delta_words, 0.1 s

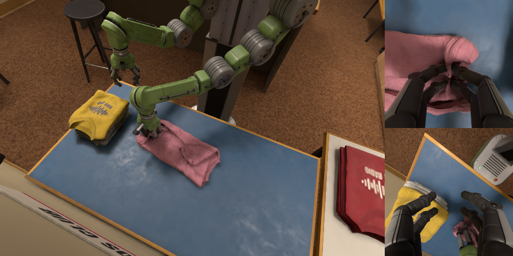R -259 646 646, -7 100 -1, 98 7 20, 47, tips 18 -32 147, 18 32 147, -18 32 147, -18 -31 147. L -142 776 448, -1 100 0, -86 -1 51, 1, tips 19 10 144, 18 -8 143, -18 -8 144, -18 9 143. Base. Camera 1615, 5 85 53, 100 -6 0

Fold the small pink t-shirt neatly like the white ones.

R right 0 close 1t500500500i500500500m500500500r500500500 L right 4 up 17 near 2 tipaway 1 tipleft 1 close 1t500480489i500528482m500529482r500471483 B500500500
